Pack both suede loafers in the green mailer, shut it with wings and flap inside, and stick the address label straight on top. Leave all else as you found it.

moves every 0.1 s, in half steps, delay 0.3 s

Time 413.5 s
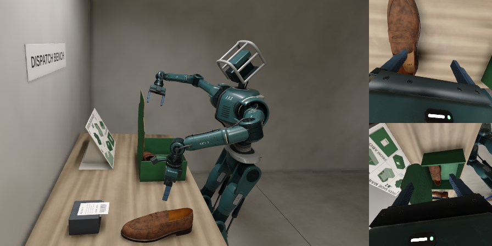C517 R458601678492586450595521522090e533559731 L495652478483599499493499600110e576572480

L498504461497490501500
L499502485
hold
L500500500
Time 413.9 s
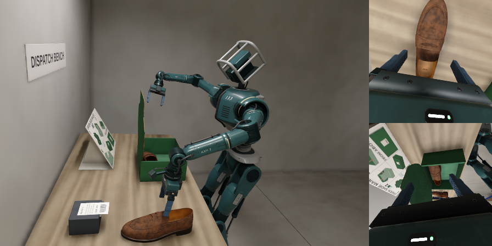C517 R458601678492586450595521522090e533559731 L495655460483599496477500597110e573575481

hold
L500504500
L502516501
L502536501
L504556501501500498500
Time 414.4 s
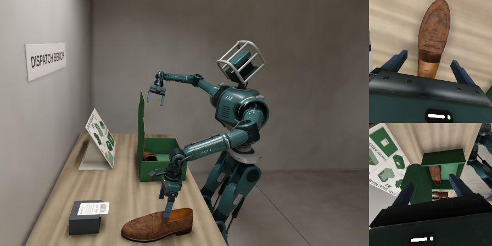C517 R458601678492586450595521522090e533559731 L495655459483598495476500597110e573575481

L502568501
L502574501
L502570501
L500558500e478524514
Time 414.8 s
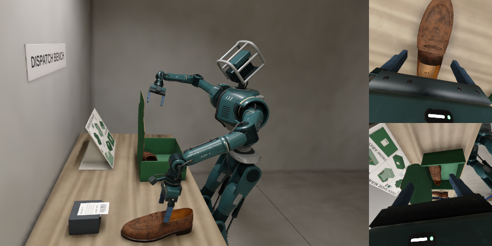C517 R458601678492586450595521522090e533559731 L496662459483598496476500597110e571578481

L500542500
L500526500
L500514500
hold
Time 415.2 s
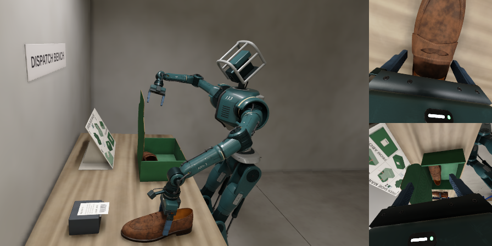C517 R458601678492586450595521522090e533559731 L496676459484599496476500597110e567585484

hold
L500500500500500500460
L500500500500500500460
L500500500500500500460
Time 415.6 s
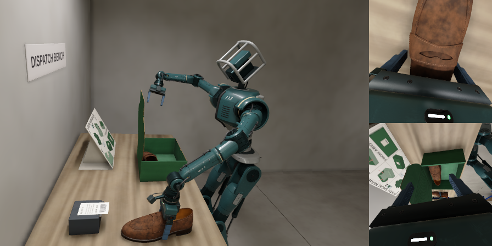C517 R458601678492586450595521522090e533559731 L496680459483599496476500597110e565587485

L500500500500500500460
L500500500500500500460
L502502501502500501490
L500502500502500501490
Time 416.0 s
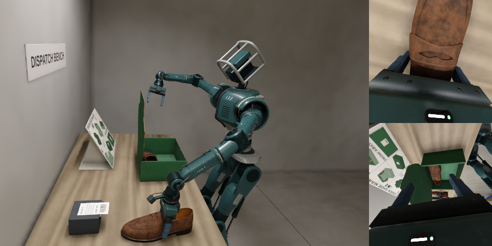C517 R458601678492586450595521522090e533559731 L496680459483599496476500597089e565587485

L500502500502500501490
L500502500502500501490
L500504500502500501490
L502504501503500499490
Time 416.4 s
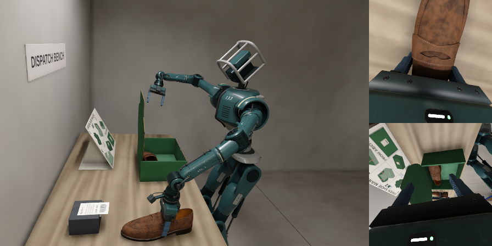C517 R458601678492586450595521522090e533559731 L496680459483598495476501597076e565587485

L502504501503500499490
hold
hold
L499494502
